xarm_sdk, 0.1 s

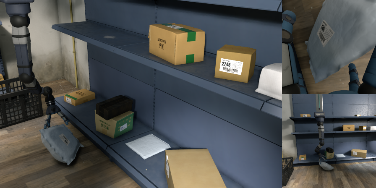R 142 -36 214, 3 -49 -87, -50 75 -44, 150, tips 0 -86 147, 114 0 129, 0 87 146, -115 0 129. Base. Camera -454 -1889 1217, 53 76 -38, 82 -57 1
arm.set_servo_cartesian([141.7, -36.3, 213.5, -153.3, -12.6, -152.7])
arm.set_gripper_position(850)
arm.move_thumb(0.0, -86.1, 146.9)
arm.move_index(114.5, -0.2, 129.1)
arm.move_middle(0.4, 86.5, 146.4)
arm.move_ring(-114.6, -0.1, 129.0)
base.move(0.0, 0.0, 0.0)

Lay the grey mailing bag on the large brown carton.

arm.set_servo_cartesian([150.2, -38.8, 219.8, -151.7, -14.6, -150.1])
arm.move_thumb(0.0, -86.2, 146.9)
arm.move_index(114.5, -0.2, 129.0)
arm.move_middle(0.5, 83.2, 147.8)
arm.move_ring(-114.8, -0.1, 128.7)
base.move(-0.1, 0.2, 0.0)
